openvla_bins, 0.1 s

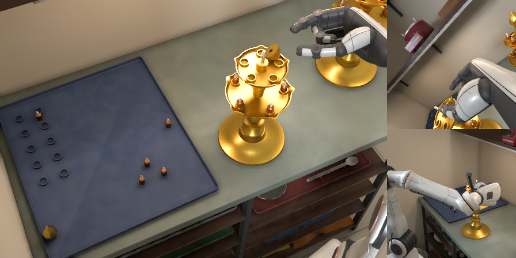R 237 -197 1150, -98 17 11, -7 -80 60, 27, tips 21 33 177, 21 100 178, 9 62 106, -14 57 94, -30 56 85. Base. Camera 1182, -1 -57 -82

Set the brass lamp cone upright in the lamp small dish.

128 131 131 124 124 137 49 128 128 128 128 128 128 128 128 128 128 128 128 128 128 128 128 128 128
